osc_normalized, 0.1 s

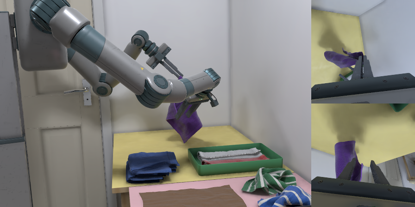R 635 -24 922, -19 69 -70, -97 -26 0, 54. L 669 77 1097, 68 -18 -71, 69 -18 71, 4. Base. Camera -20 -1510 1267, 33 93 -17, 94 -34 -5

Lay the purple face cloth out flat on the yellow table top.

[-0.017, 0.044, -0.006, 0.000, 0.000, 0.000, 0.21, 0.000, 0.000, 0.000, 0.000, 0.000, 0.000, 0.90, 0.000, 0.000, 0.000]
